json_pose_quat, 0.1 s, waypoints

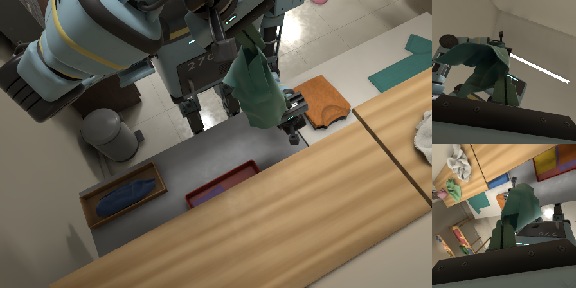R 346 -40 688, 7 50 -86, -13 -85 -50, 2. L 351 51 454, -5 -36 93, 14 92 37, 2. Base. Camera 610 -234 1045, -35 13 -93, 47 88 -6
{"right": {"position": [0.346, -0.040, 0.688], "rotation": [0.261, -0.962, 0.073, -0.019], "gripper": 0.002}, "left": {"position": [0.351, 0.051, 0.454], "rotation": [0.980, 0.186, -0.012, -0.075], "gripper": 0.002}, "base": [0.000, 0.000, 0.000]}

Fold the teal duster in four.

{"left": {"position": [0.351, 0.052, 0.454], "rotation": [0.979, 0.188, -0.014, -0.076], "gripper": 0.003}}
